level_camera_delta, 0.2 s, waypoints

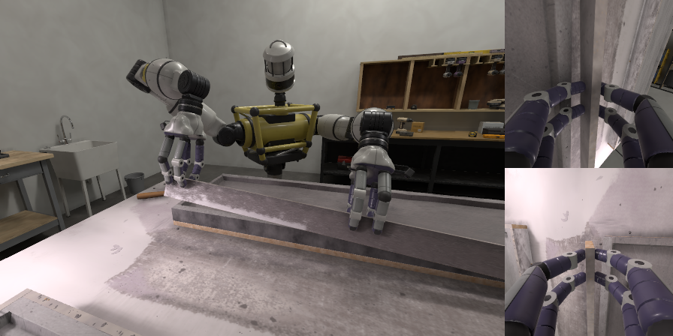R -270 289 818, -19 95 -26, 32 31 90, 12, tips 29 -16 234, 29 21 235, -29 21 235, -29 -17 234. L 297 363 596, -29 75 -60, -20 -66 -72, 15, tips 29 22 231, 29 -19 231, -29 -20 232, -29 20 234. Camera 488, -1 30 95, 100 3 0

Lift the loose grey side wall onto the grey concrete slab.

R500498501500500499488t500524489i500461482m500462482r500536481 L500499500499500500485t500484493i500528486m500530486r500464482
